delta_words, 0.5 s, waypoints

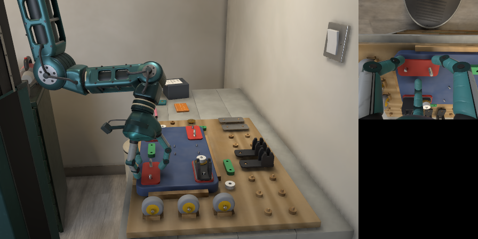R -97 449 726, 3 100 -1, 44 -1 90, 66, tips 0 -41 152, 36 21 152, -36 21 152. Base. Camera 1323, -1 40 92, 100 1 0

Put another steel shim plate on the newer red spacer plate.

R right 85 up 53 away 50 tipaway 6 cw 25 tipright 23t500500500i500500500m500500500 B500500500
